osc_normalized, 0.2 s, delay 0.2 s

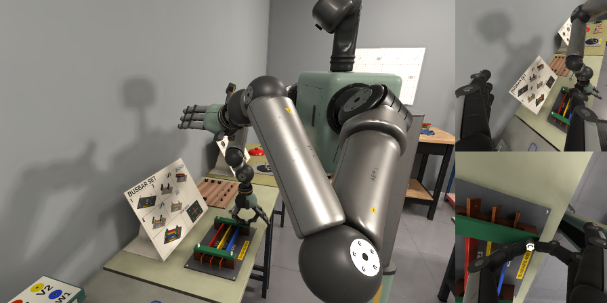R 285 -209 903, -8 -1 -100, -100 -3 8, 10, tips 0 -16 129, 23 89 139, 0 12 131, -23 92 138. L 434 47 1381, 37 -85 -37, -88 -21 -42, 126, tips 0 76 145, 23 -74 147, 0 -74 147, -23 -74 147. Base. Camera 395 782 1548, -2 -95 -31, -100 2 1

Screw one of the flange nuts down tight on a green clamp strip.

[0.002, 0.004, -0.001, -0.010, -0.006, -0.601, 1.00, 0.000, -0.006, 0.003, 0.000, 0.020, -0.011, 0.000, 0.000, 0.000, 0.000, 0.014, -0.012, 0.000, 0.000, 0.000, 0.000, 0.000, 0.000, -1.00, 0.000, 0.000, 0.000, 0.000, 0.000, 0.000, 0.000, 0.000, 0.000, 0.000, 0.000, 0.000, 0.000, 0.000, 0.000]
